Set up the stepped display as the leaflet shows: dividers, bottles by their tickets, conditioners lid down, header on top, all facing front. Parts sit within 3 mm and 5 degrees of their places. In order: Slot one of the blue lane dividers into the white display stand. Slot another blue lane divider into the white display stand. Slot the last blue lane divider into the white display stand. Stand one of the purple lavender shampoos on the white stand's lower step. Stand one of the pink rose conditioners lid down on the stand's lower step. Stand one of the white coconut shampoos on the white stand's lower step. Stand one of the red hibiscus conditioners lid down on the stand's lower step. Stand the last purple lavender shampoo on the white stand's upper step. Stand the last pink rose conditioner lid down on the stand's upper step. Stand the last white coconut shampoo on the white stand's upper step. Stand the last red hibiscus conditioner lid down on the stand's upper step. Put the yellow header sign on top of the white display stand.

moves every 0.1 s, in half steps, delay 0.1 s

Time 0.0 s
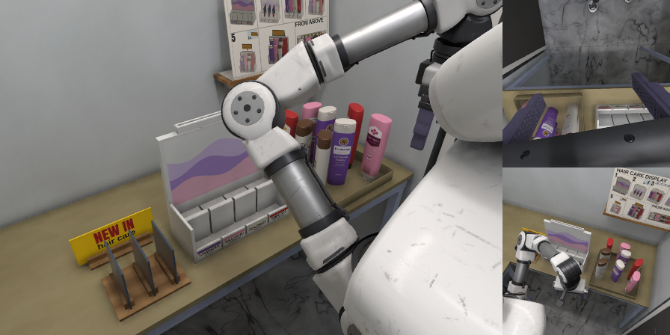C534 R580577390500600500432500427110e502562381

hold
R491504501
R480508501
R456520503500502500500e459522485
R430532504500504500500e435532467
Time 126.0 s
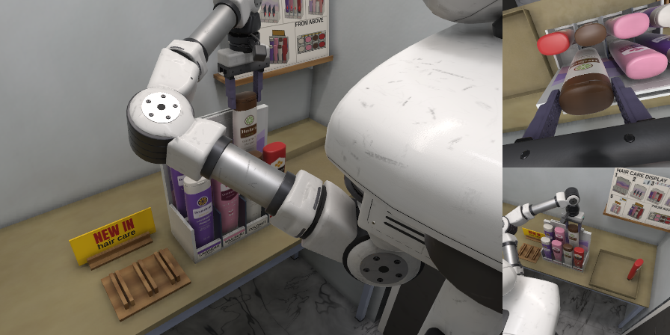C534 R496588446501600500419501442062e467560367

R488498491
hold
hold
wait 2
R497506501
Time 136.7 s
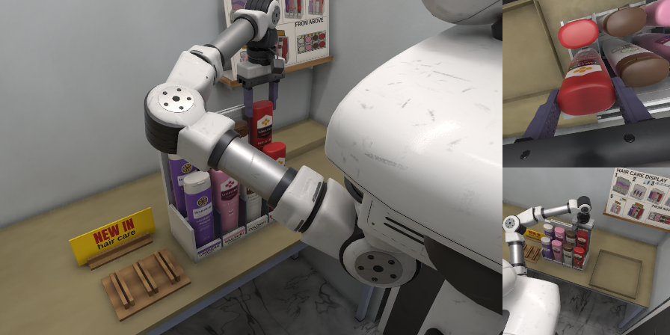C534 R507600457501600500418501442063e470563377

R500528500
R500518500
hold
hold
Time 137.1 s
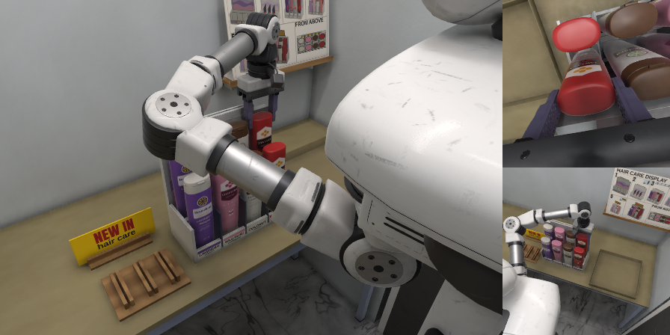C534 R507607457500600500418500442063e469565377

hold
R500504500500500500514
R500504500500500500506
hold
hold
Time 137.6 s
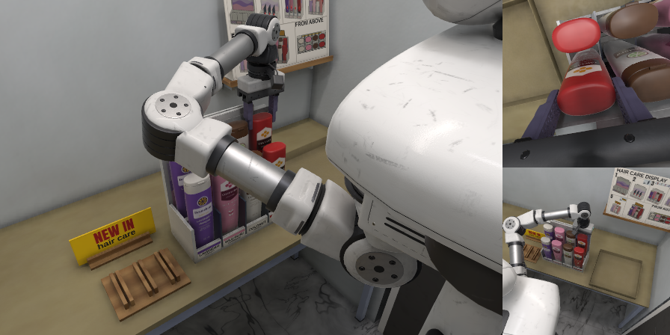C534 R507607457500600500418500442071e469565377

R500498500
R501484498
R499468497
R496444499500498500500
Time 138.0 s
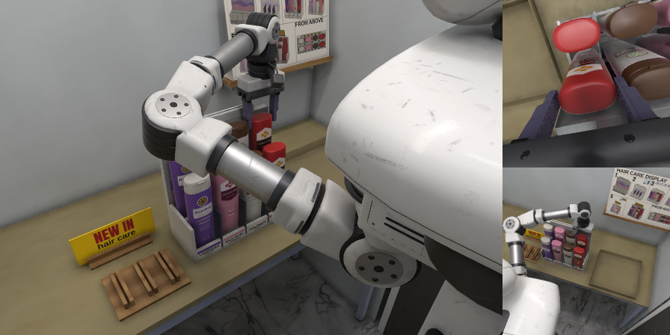C534 R507605456500600500418500442069e469564377

R493428495500492500500
R483426489500476500500
R466438481500456500500
R448458474500432500500
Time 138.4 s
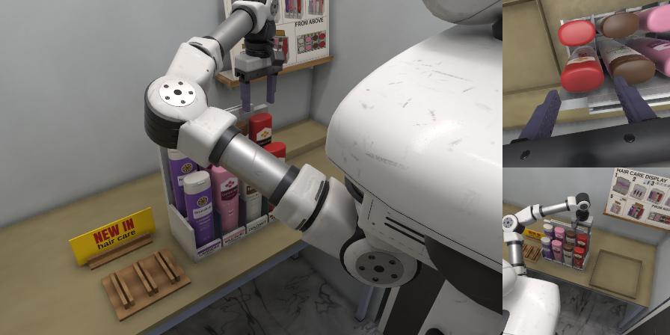C534 R503591455500600500429500430069e471557374

R437476468500416500500
R430490465500408500500
R428496463500406500500
R427502462500404500500
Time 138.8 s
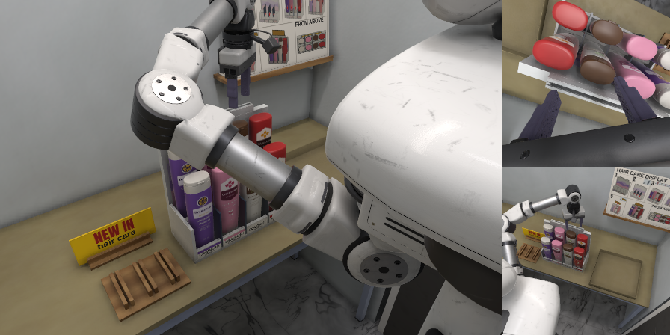C534 R490588448500600500482500402069e470553363

R427502462500402500500e486502450
R427502462500402500500e489504455
R428502465500404500500
R428502463500404500500e494502459
